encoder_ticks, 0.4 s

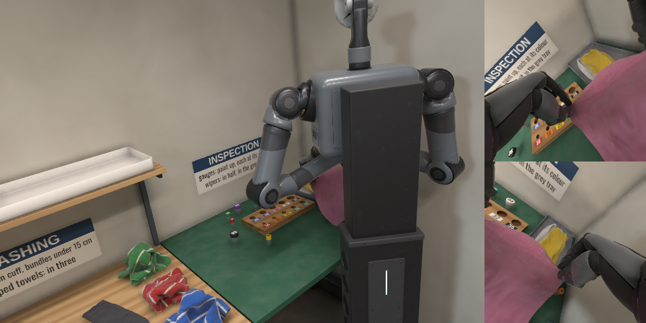R joints -5 16 -34 123 8 -71 5, 451 -59 168, 2 3 -100, 84 54 3, 0, tips 16 35 123, 24 49 124, 6 45 63, -14 43 56. L joints -12 26 -58 129 -36 -98 84, 337 109 166, 3 1 -100, -85 -52 -3, 0, tips 17 -39 122, 24 -54 123, 6 -45 63, -14 -43 56. Torso joints 788. Base. Camera -1007 341 770, 94 4 -34, -1 -99 -13
1992,2228,1660,3448,2138,1240,2110,0,16,35,123,24,49,124,6,45,63,-14,43,56,1906,2345,1385,3521,1638,930,3000,0,17,-39,122,24,-54,123,6,-45,63,-14,-43,56,788,0,0,2048

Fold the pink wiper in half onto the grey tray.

2032,2191,1659,3520,2081,1122,2179,0,18,42,121,24,43,122,6,45,64,-13,42,57,1910,2308,1457,3620,1653,915,2803,0,17,-41,122,24,-52,122,6,-45,63,-13,-43,56,789,0,0,2048
